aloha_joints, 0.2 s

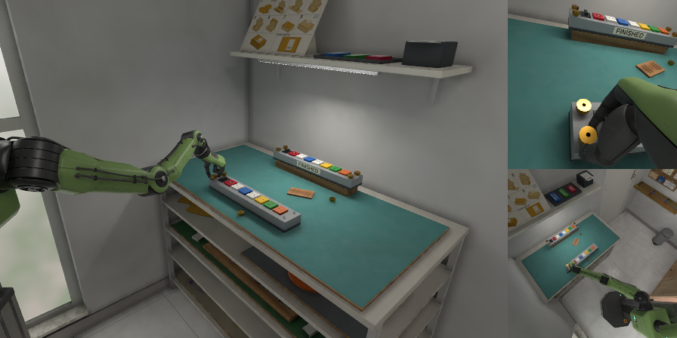R joints 50 32 52 -77 65, 655 -533 898, 27 13 -96, 19 -98 -8, 14, tips 15 27 124, 15 66 125, 6 45 63, -10 42 56. Torso joints 653. Base. Camera -637 -608 1483, 92 -7 -40, -7 -100 1
[0.881, 0.566, 0.905, -1.336, 1.131, 0.14, 0.015, 0.027, 0.124, 0.015, 0.066, 0.125, 0.006, 0.045, 0.063, -0.010, 0.042, 0.056, 0.653, 0.000, 0.000, 0.000]

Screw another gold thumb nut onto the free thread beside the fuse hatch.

[0.889, 0.563, 0.896, -1.321, 1.036, 0.14, 0.015, 0.027, 0.124, 0.015, 0.067, 0.125, 0.006, 0.043, 0.069, -0.010, 0.041, 0.061, 0.653, 0.000, 0.000, 0.000]
